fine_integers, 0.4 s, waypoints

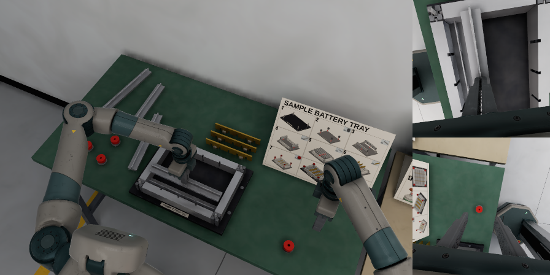R 505 -380 327, 0 0 -100, -100 0 0, 60. L 554 122 87, 0 2 -100, 100 0 0, 4. Base. Camera -84 -341 1455, 51 28 -81, 45 -89 -3
50459,-37962,32684,-22202,22205,41,6033,55419,12204,8654,-22107,-22133,-272,353,0,0,0

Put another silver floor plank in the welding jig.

50442,-37951,32696,-22203,22227,14,6033,55354,11825,8068,-22155,-22177,-157,0,-5,-1,0
